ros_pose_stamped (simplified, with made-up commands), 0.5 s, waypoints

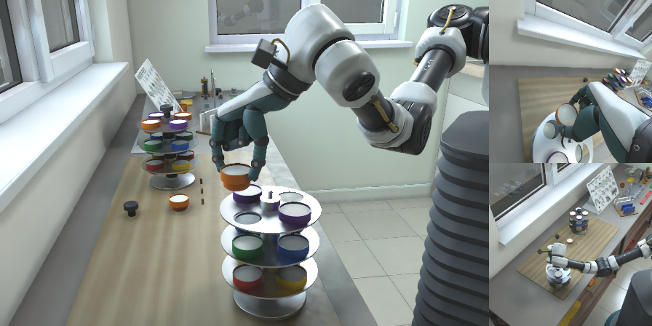R 626 -344 261, 17 0 -99, 1 -100 0, 30, tips 15 15 124, 15 75 125, 6 45 62, -10 43 56, -22 42 51. Base. Camera 1108 23 504, -75 -55 -36, -58 81 -1
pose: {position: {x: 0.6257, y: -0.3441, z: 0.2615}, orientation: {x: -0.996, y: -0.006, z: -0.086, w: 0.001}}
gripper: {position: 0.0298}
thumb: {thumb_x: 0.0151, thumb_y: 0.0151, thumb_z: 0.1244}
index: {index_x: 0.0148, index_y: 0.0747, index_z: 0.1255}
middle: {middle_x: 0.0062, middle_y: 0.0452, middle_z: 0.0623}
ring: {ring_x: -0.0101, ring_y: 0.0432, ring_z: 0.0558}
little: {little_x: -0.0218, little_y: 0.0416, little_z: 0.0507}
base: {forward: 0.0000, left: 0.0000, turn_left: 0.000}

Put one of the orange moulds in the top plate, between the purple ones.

pose: {position: {x: 0.6316, y: -0.3187, z: 0.2286}, orientation: {x: -0.994, y: 0.060, z: -0.088, w: -0.006}}
gripper: {position: 0.0145}
thumb: {thumb_x: 0.0160, thumb_y: 0.0308, thumb_z: 0.1222}
index: {index_x: 0.0169, index_y: 0.0599, index_z: 0.1230}
middle: {middle_x: 0.0062, middle_y: 0.0444, middle_z: 0.0630}
ring: {ring_x: -0.0102, ring_y: 0.0435, ring_z: 0.0555}
little: {little_x: -0.0210, little_y: 0.0405, little_z: 0.0519}
base: {forward: 0.0000, left: -0.0001, turn_left: 0.000}
